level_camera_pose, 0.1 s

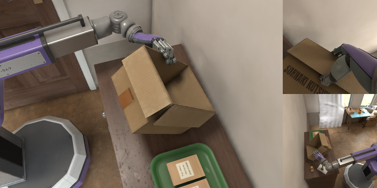R 58 638 470, 26 46 -85, 83 -56 -5, 72, tips 16 4 122, 21 96 121, 4 85 123, -12 87 120, -28 94 103. Camera 816, -1 87 48, 100 2 0
R515659367526546415583444495072t500500500i500500500m500500500r500500500l500500500

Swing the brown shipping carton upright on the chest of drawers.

R514660367534545417573432493057t500516499i499488502l501497501
